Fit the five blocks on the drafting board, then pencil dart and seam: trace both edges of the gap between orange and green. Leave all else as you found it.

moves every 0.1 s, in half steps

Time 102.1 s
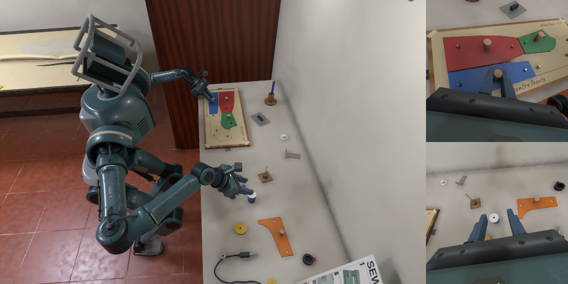C546 R525704392571567521529499404044e426672334 L492733557567568470458500409016e383716586

L500504500501500502509
hold
hold
R506502486500504500500 L500494500
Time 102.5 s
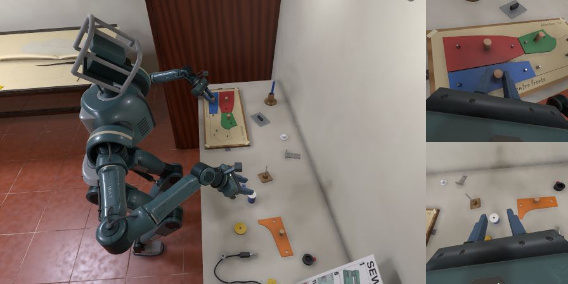C546 R525704391571567521529499404044e426672334 L492733557566568470459500409025e383716586

R516508460500512500500 L500478500
R525514433500520500500 L513464501499498498519
R529518413500526500500 L530460502
R534520399500532500500 L553468504499498496500
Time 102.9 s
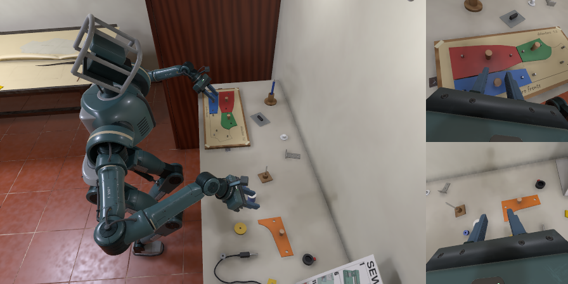C546 R530707376574567509513500401044e425673334 L496726557567568470460500409040e387713588

R534522393500534500500 L576478505496496495500
R530524392501536502500 L595488506496494495500
R525524391499536502500 L606492507496492495500
R520524395498538501500 L608494509498492492500e596526471
